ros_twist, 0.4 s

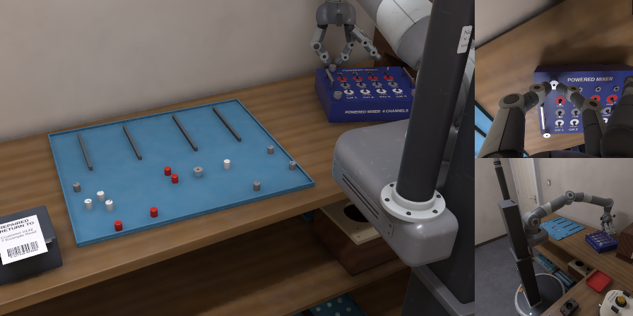R 779 -171 909, -1 -4 -100, -32 -95 4, 8, tips 0 -17 176, 30 125 157, 0 14 178, -30 124 157. Base. Camera -567 599 1549, 79 -28 -55, -33 -94 0

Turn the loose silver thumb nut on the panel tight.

twist: {linear: {x: -0.002, y: -0.002, z: 0.001}, angular: {x: 0.00, y: -0.01, z: 2.01}}
gripper: {position: 0.008}
thumb: {thumb_x: 0.000, thumb_y: 0.000, thumb_z: 0.000}
index: {index_x: 0.000, index_y: 0.000, index_z: 0.000}
middle: {middle_x: 0.000, middle_y: 0.000, middle_z: 0.000}
ring: {ring_x: 0.000, ring_y: 0.000, ring_z: 0.000}
cmd_vel: {linear: {x: 0.000, y: 0.000}, angular: {z: 0.000}}
